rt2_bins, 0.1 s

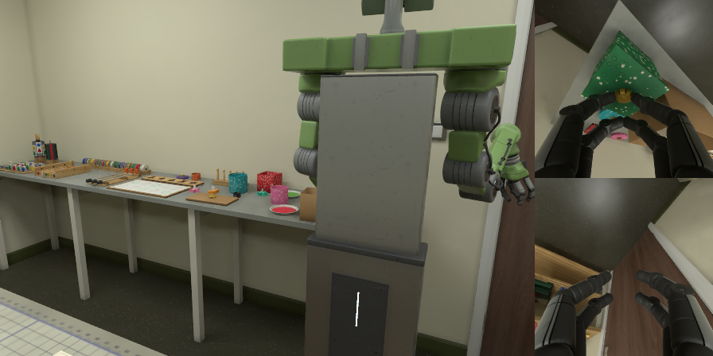R 598 -411 167, 22 -30 -93, 81 59 0, 33, tips 18 -24 146, 18 24 147, -18 24 147, -18 -24 147. L 498 84 115, 34 29 -89, -62 78 2, 19, tips 18 16 146, 18 -19 147, -18 -5 142, -18 5 142. Base. Camera -996 -164 544, 87 44 -22, 45 -89 0

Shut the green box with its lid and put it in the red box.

0 128 128 128 128 128 128 188 128 128 128 128 128 128 128 128 128 128 128 128 128 128 126 125 130 128 246 128 128 128 128 128 128 128 128 128 128 128 128 128 128 128
